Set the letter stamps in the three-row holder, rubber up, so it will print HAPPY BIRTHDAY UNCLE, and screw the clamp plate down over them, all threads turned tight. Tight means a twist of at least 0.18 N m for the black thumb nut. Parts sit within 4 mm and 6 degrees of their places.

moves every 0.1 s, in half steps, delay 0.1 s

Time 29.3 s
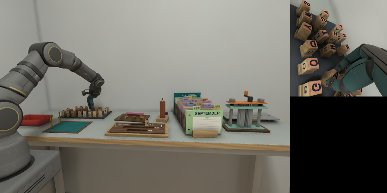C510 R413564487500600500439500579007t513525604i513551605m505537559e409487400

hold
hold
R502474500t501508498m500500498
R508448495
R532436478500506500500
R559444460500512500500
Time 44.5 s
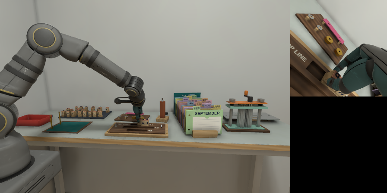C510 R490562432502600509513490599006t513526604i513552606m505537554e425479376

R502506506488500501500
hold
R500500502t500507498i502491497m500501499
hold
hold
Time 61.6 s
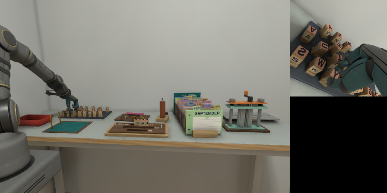C510 R389564479500600500537500593006t513526604i513552606m506536560e378477386

Rm500500497
hold
R502496500
R502472500m500500497
R508446497
R535432484500498500500
R566440469500496500500
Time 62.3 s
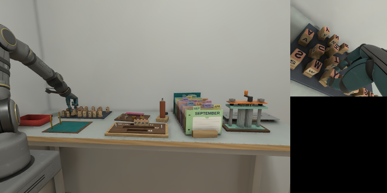C510 R389559478500600500537500593006t513526605i513552606m506537555e379475384

R596462453500494500500
R608482445500494500500
R614496444500492500500
R614500444500492500500
R616500444498490500500
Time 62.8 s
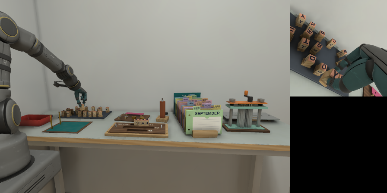C510 R409551468500600501533500594006t513526605i513552606m506537554e391470373

R616500444498490498500
R614500444498488498500
R614500444500488498500
R614500444500488500500
R614500444500488500500
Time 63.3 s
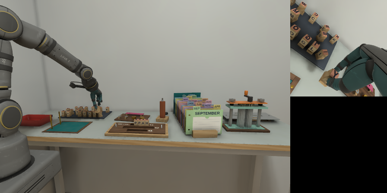C510 R436551455500600500525500597006t513526605i513552606m506537554e398468369

R614500444498490500500
R614500444498490498500
R614500444500490498500
R612502444502490498500
R604514447510492499500
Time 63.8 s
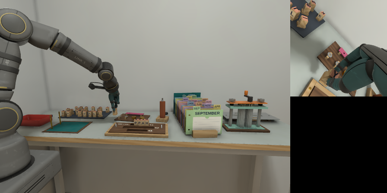C510 R462551442500600500517500599006t513526605i513552606m506537554e405470373

R590526452520494497500e552524526
R563542466526496496500
R533548480526496496500
R513538491516498497500
hold
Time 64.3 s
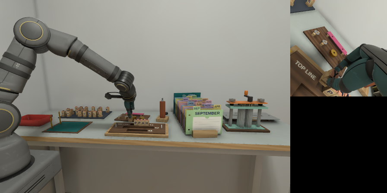C510 R481558433501599515512485598006t513526605i513552606m506537554e416475378

R500504500502500498500
hold
hold
R504500502502500502500
R510502503
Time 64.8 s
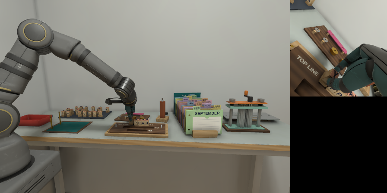C510 R481560433502598518511482598006t513526605i513552606m506537554e418476378

R510506501
R506508500
R502504498498500500500
R500502498492500501500
R502504500484500501500
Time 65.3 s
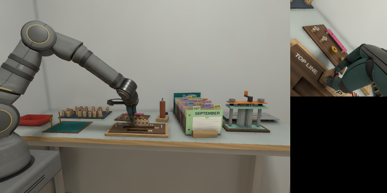C510 R482561433501598519511481598006t513526605i513552606m506537554e420477379

R502506506478500502500
R501510510478500502500
R501510512480500503500
R501506508486500501500
R502502504
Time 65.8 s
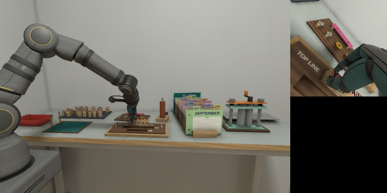C510 R483563433499600504512496599006t513526605i513552606m506537554e419478382

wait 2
Rt500504499i500496499
Rt499500500i500499500
Rt500499500i500501500
Rt500498500i500502500
Rt500498500i500502500
Rt500497500i500503500
Rt500498500i500503500m500500502
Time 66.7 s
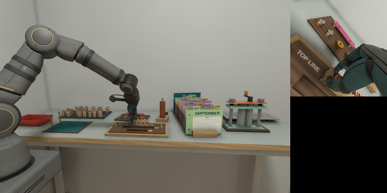C510 R483563434499600501512499599009t513524605i513554606m506537554e419479383

Rt500499500
Rm500500505
Ri500500499m499500505
Rm499500503
Ri500499500m500500502
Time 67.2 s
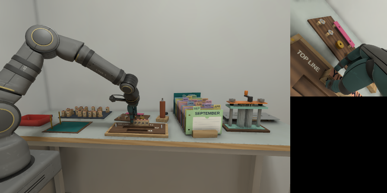C510 R483563434499600501512499599012t513522605i513557606m506536559e419479383

R500498500t500501500m500500502
hold
R498484502m500500502
R494462506
R478450521500494500500
R455456545500488500500
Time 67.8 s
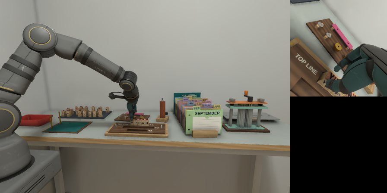C510 R482559434499600501511499599011t513523605i513556606m505536562e418478382

R433472567500482500500
R420486579500478500500
R416496580500474500500
R418498582500472500500
R418500582500470500500
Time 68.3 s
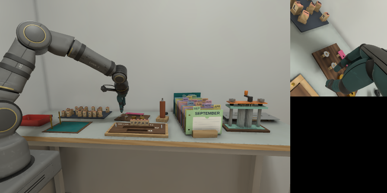C510 R466554450499600501495499600011t513523605i513556606m505536562e412476383

R418500582500468500500
R416500582500468500500
R416500582500468500500
R416500580500468500500
R418500580500470500500
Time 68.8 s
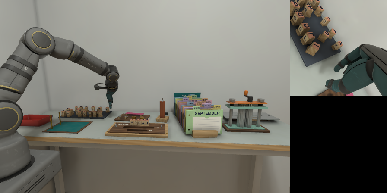C510 R446554469500600500470500595011t513523605i513556606m505536562e409479389

R416500582500472500500
R418500582500474500500
R425502575500480500500
R438508560502486500500
R459508539502492500500
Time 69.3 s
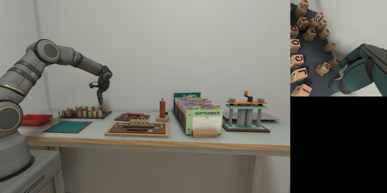C510 R428554487500600499451501587011t513523605i513556606m505536562e407486399

R481506519
R496500506500498500500
hold
hold
hold
R500520500t500498500i500501500e496506506
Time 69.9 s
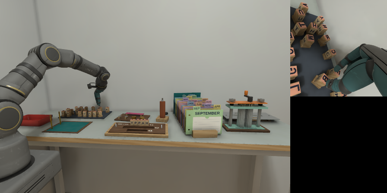C510 R424555491500600500448500586011t513523605i513556606m505536562e406489402

R500538500e497510510
R500546500e499512512
R502540500
R502524498
R502510500
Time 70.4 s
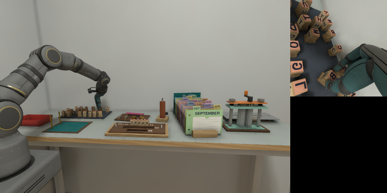C510 R424562491500600500448500586013t513521605i513557606m505536562e406491404

hold
hold
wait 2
R498498500
hold
hold
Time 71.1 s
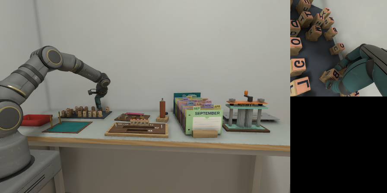C510 R424564491500600500449500586013t513521605i513557606m505536562e406491405

hold
Rt500504500i500496500
Rt500507500i500493500
hold
Rt500506500i501493500
Rt500504498i501495498
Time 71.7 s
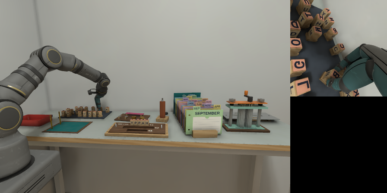C510 R424564491500600500449500586007t513525605i513553606m505536562e406491404

Rt501508497i502491496m500500498
Rt501509497m500500497
Ri501492498
Rt501508498m500500497
hold
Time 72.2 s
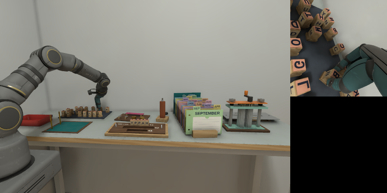C510 R424564491500600500449500586006t513526604i514552606m505536560e406491404

hold
R500476498m500500497
R500452498500502500500
R502438500502518500500
R502444500500538500500m500500498
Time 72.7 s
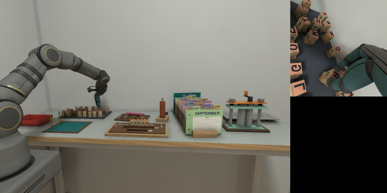C510 R424558491500600500449500586006t513525605i513552606m506536556e405490403

R502462502500558500500
R502482500500570500500
R502498500500576500500m500501499
R500506500500578500500
R500510502500578500500
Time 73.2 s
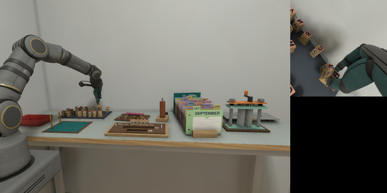C510 R424553491500600500497500600006t513525605i513552606m506537554e397483398

R500512500500578500500
R500512500500580500500e409532518
R500510500500580500500e404550525
R500508502500580498500
R500510502500578498500
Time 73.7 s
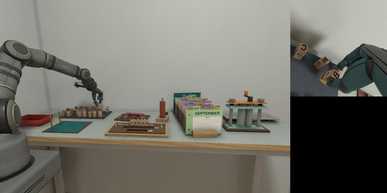C510 R424555491499600500557501582007t513525605i513552606m506537553e379487400

R500512502500578498500
R500518500502574500500
R502528500500556500500
R500534500500534500500
R502526500
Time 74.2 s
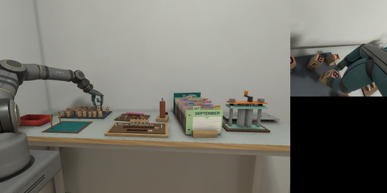C510 R424560491500600500591500541007t513525605i513552606m506537553e367503407

hold
hold
hold
R502502500500500500500
R502506500500502498500
R500508500
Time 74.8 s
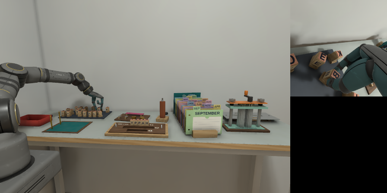C510 R424562491500600500593500537007t513525605i513552606m506537553e366506409

R500508500500504496500
hold
hold
hold
Rt501506498i500494498
Rt500502500i500498500
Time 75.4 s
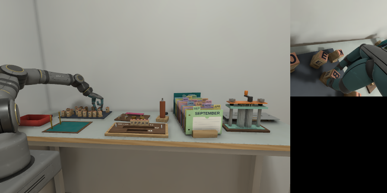C510 R424564491502600500593498535007t513525605i513552606m506537553e365508409

Rt500499500i500501500
Rt500499500i500501500
Rt500498500i500502500
Rt500498500i500502500
Rt500496500i500506500m500500501
Rt500497500i500504500m500499504
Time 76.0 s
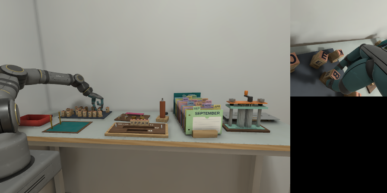C510 R424564491502600500593498535010t513523605i513554606m506537553e365508409

Rt500499500m500500505
Ri500500499m500500505
Rm500500502
Rm500500502
Rm500500502
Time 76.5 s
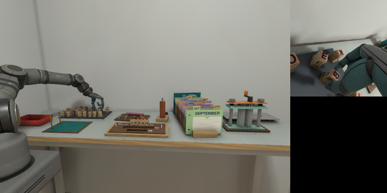C510 R424564491502600500593498535014t513521605i513558605m506537560e365508409

hold
Rm500500502
R502498498
R502494498
R502476500500496500500
R500460500500488500500
R500462500500468502500
R502474498500446502500
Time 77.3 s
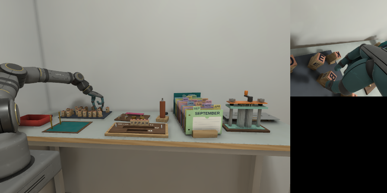C510 R424560491502600500592498538014t513521605i513558605m506537562e366505408

R502484498500432500500
R502488498500426500500e544428467
R502488500500426500500
R502490500500426502500
R502488500500426502500
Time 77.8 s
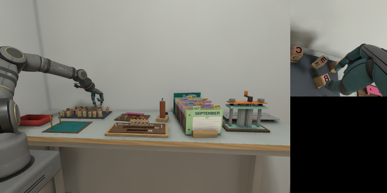C510 R424556491501600501562499578014t513521605i513558605m506537562e374490401

R502488500500426500500
R502492500500426500500
R500500500500426500500
R500504500500426500500
R500510500500428500500
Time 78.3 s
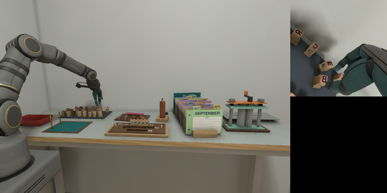C510 R424555491500600501508499600014t513521605i513558605m506537562e394482397

R502510500500436502500e543524521
R502510500500450502500e531524520
R500506498500470500500
R500504498
hold
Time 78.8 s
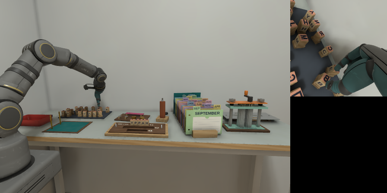C510 R424557491500600501464499593014t513521605i513558605m506537562e403486400

hold
hold
R500516500498502500500
R500532500498504500500
R500538500
R502532500
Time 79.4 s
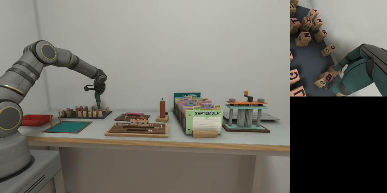C510 R424559491500600500463500593014t513521605i513558605m506537562e403487401

R502520500
hold
hold
hold
Rt500504500i500498500
Rt500506500i500496500
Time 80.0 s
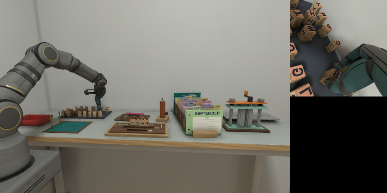C510 R424564491500600500464500593014t513521605i513558605m506537562e404488402

hold
Rt500505500i500496500
Rt500505500i500496500
Rt500503499i500497499
Rt501507498i501494498m500500498
Rt501507497i501493498m500500497
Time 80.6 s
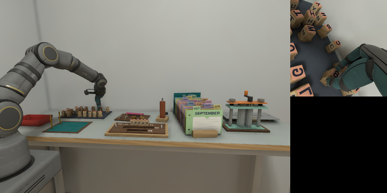C510 R424564491500600500464500593006t513527605i513554606m506537562e404488402

Rt501508497i501492498
Rm500500497
Rt500508498
Rm500500497
hold
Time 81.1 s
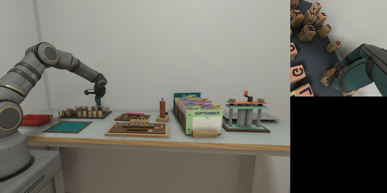C510 R424564491500600500464500593005t513527604i513554605m506537558e404488402

hold
R502470498m500500498
R509444493
R534434470500504500500
R564448446500508500500
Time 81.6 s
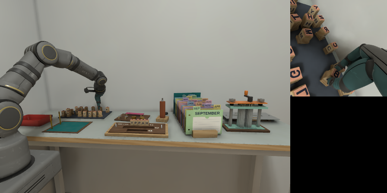C510 R424559490500600500464500593005t512527604i513554605m506537555e404487401

R585470428500512502500
R596488419500514502500
R598498415498514500500
R598500415498516500500
R596500417498518500500
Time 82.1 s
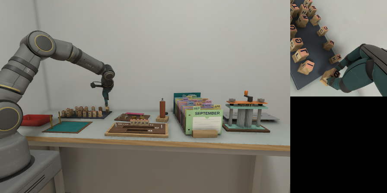C510 R443552475500600500472500596005t512527604i513554605m506537554e408480392

R596500417500518500500
R598500417500518500500
R598500417500518500500
R598500417498520500500e523502490
R596500417498520500500
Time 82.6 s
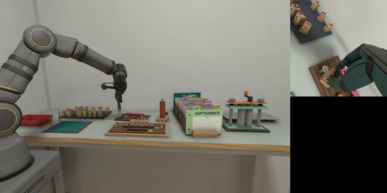C510 R465552455500600500486500599005t512527604i513554605m506537554e414478385

R596498417500520500500
R598500417500518500500
R598500417500516500500
R596502419500516498500
R590508420510514499500
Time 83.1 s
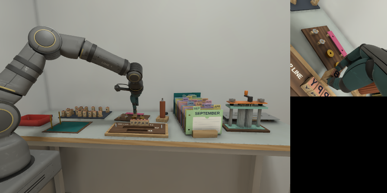C510 R488552436499600500502500600005t512527604i513554605m506537554e422480383

R581518428520512497500
R558536446526510496500
R532546468524506496500
R511534487516504497500
R504516496
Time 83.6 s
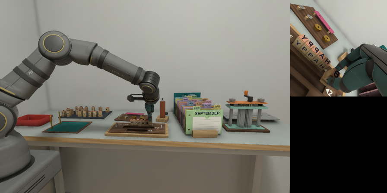C510 R504558422501599514510485598005t512527604i513554605m506537554e433485378

hold
hold
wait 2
R498500502
R498500504
hold
